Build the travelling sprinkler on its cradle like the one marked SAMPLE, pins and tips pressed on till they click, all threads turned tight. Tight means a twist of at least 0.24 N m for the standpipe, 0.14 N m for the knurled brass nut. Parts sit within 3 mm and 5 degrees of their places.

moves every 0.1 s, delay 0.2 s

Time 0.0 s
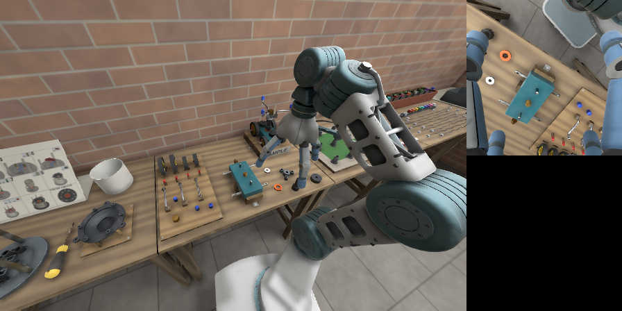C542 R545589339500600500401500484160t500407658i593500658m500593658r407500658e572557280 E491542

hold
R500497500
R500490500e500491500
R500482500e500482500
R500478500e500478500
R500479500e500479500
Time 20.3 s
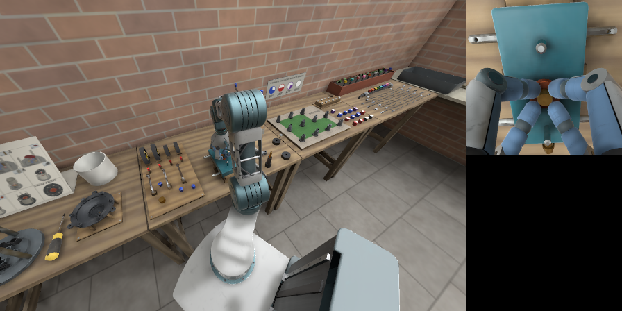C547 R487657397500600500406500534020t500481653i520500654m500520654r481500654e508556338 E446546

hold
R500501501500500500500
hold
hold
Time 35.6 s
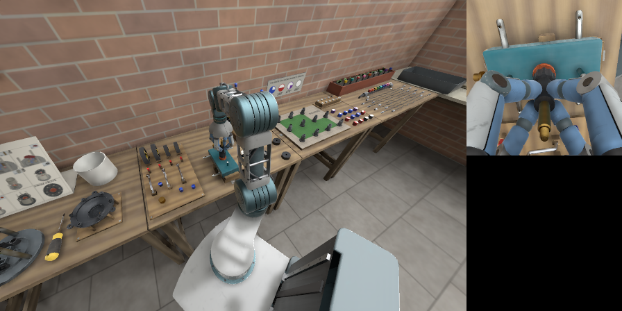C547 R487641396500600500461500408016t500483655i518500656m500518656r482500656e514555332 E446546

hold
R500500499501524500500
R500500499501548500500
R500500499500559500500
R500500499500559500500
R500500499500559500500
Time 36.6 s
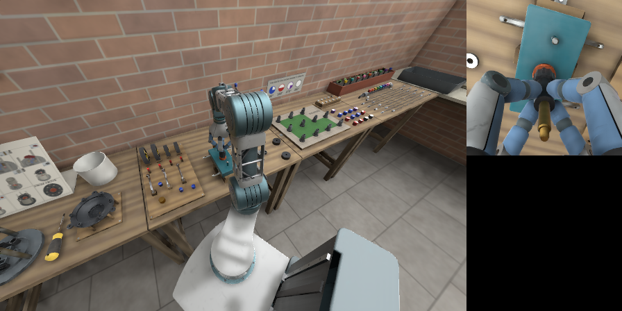C547 R487641396500600500401500515016t500483655i518500656m500518656r482500656e510554331 E446546

R500500499500559500500
R500500499500559500500
R500500499500559500500
R500499499500559500500
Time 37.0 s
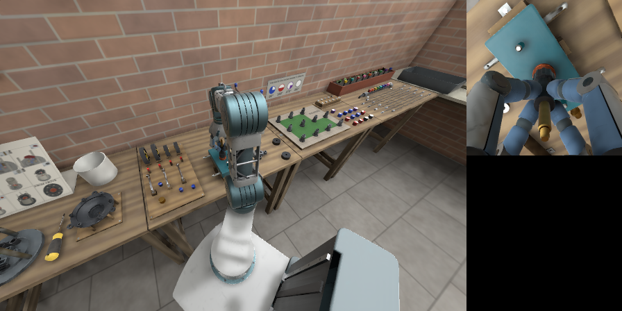C547 R487642396499600501448499585016t500483655i518500656m500518656r482500656e508554330 E446546

R500499499499559500500
R500499499499559500500e492500499
R500499499500559500500t500529480i454499459r544499463
R500499499500559500500i454499459r544499463
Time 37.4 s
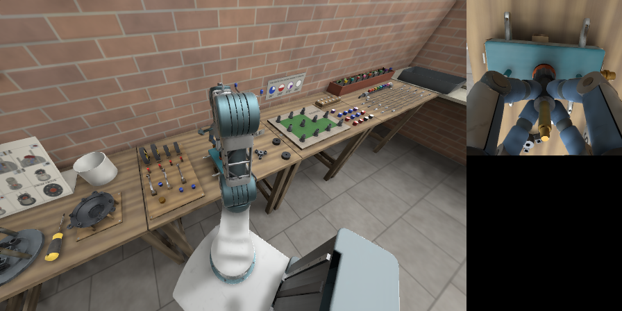C547 R487642396500600500532500595016t500483655i518500656m500518656r482500656e503553329 E446546

R500499499500560500500i454499459r544499463
R501498499500560500500i454499458r544499462
R501498499500559500500i454499458r544499462e491500499
R501498499500559500500i454499458r544499462
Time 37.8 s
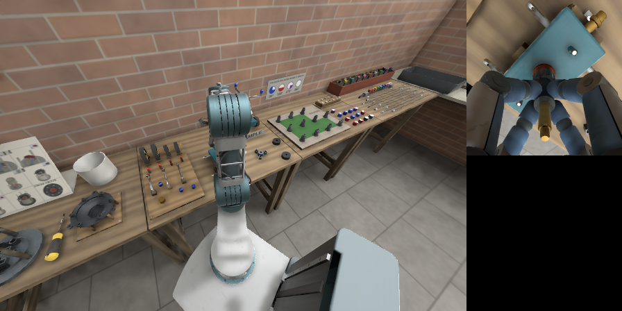C547 R487642396500600501593500536016t500483655i518500656m500518656r482500656e499553328 E446546

R501498499500559501500i454499458r544499462
R500498499500559501500i454499458r544499462
R500498499500555500500i454499458r544499462
R500498499500535500500i454499458r544499462
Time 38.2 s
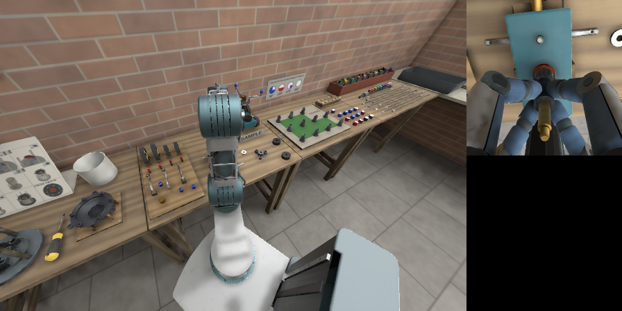C547 R487642396500600500588500452016t500482655i518500656m500518656r482500656e495553327 E446546

R500497499500514500500i454499458r544498462
Ri454499458r544498462
Ri454499458r544498462
R500499499500500500500i454498458r544498462
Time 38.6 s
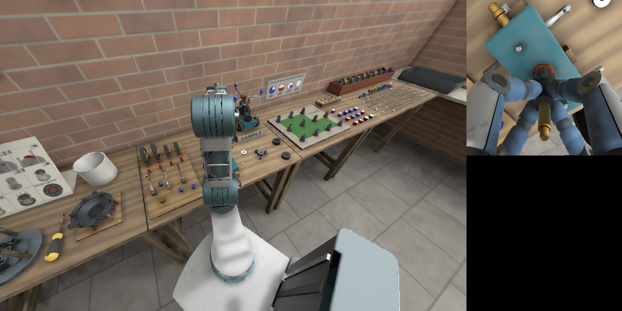C547 R487642395500600500559500419016t500482655i518500656m500518656r482500656e491553327 E446546

Ri454498458r544498462
Ri454498458r544498462
Ri454498458r544498462
R500499499500500500500i454498458r544498462
Ri454498458m500455459r544498462
Ri454498458r544498462
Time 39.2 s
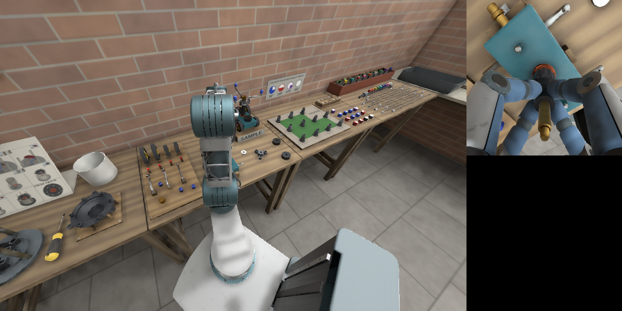C547 R487642396501600500559500419016t500483655i518500656m500518656r482500656e491553327 E446546

Ri454498458r544498462
Rt500528482i455498461m500456462r543498465
Rt500514492i475499484m500476485r523499486
R500498499500498501500t500499500i501500500m500501500r499500500
Rt500498500i502500500m500502500r498500500
R500498499500498500500t500496500i504500500m500504500r496500500
Rt500493500i508500500m500507500r493500500
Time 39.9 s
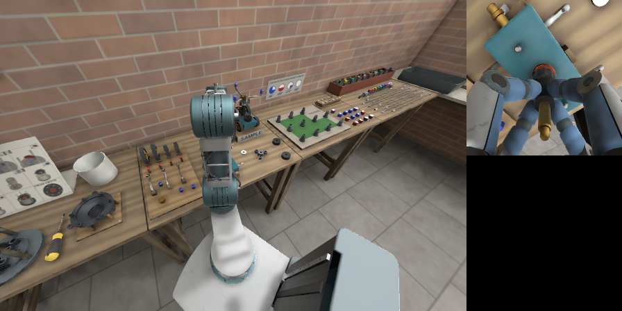C547 R487642396500600500559500419018t500481655i519500657m500519656r481500656e491553327 E446546

R500499500500498500500t500492501i509500500m500508501r492500501
R500500500500484500500i506500500
R500500500500462500500
R500500500500448500500t500499501i501500501
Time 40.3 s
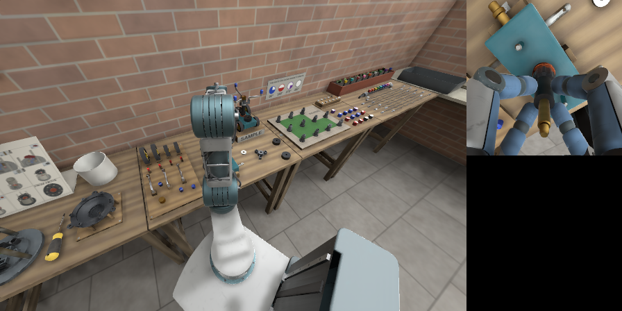C547 R487641396500600500560500420032t500474656i526500657m500525656r475500656e491553327 E446546

R501500500500444500500
R501500500500444500500
R500500500500444500500
R500500501500443500500e514500502
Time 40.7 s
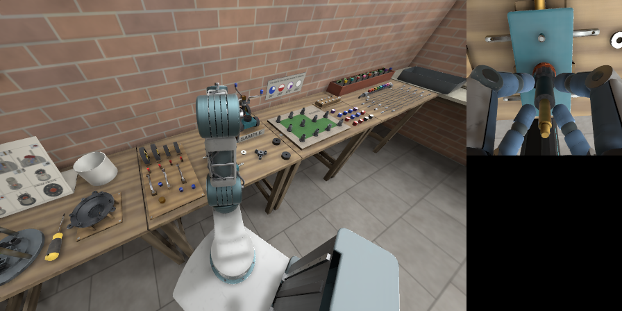C547 R487641395501600500597500475038t500471657i529500657m500528657r472500657e494553327 E446546

R500500501500443500500
R500500500500443500500
R499500500499444500500
R500500500499444500500
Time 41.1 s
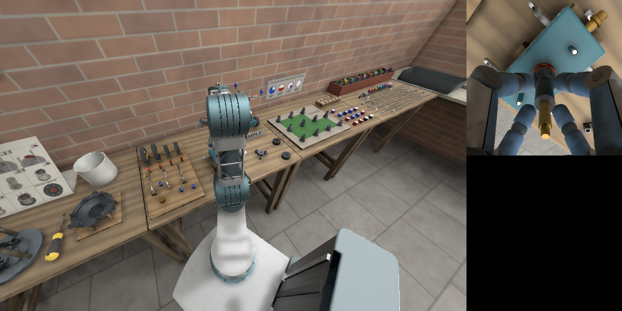C547 R487641396501600501583499555038t500471657i529500658m500528657r472500657e499553328 E446546

R501500500500443500500
R500500500500443500500
R499500500500444500500
R500500500500444500500
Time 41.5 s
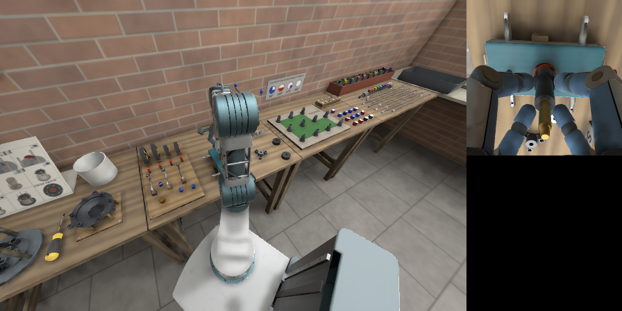C547 R487641396500600501514499599038t500471657i529500658m500528657r472500657e503553329 E446546

R501500500500443500500e511501503
R500500500500443499500
R500500500500444499500
R499500500500444500500
